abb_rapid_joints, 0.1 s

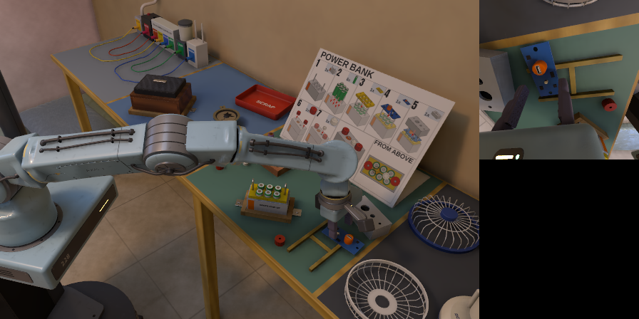R joints -4 71 27 40 -58 80 -145, 785 124 43, 14 -10 -98, -56 -83 0, 50. Torso joints 500. Base. Camera 706 -486 725, -18 76 -63, 97 23 0
MoveAbsJ [-3.7,70.9,26.7,39.6,-58.0,80.3,-145.0], vmax, fine, tool0;
g_MoveTo 49.9;
Set_torso [500.0];
Set_base [0.0,0.0,0.0];

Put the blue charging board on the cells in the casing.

MoveAbsJ [-3.7,71.0,26.7,39.7,-58.0,79.9,-144.9], vmax, fine, tool0;
Set_base [0.0,-0.1,0.0];
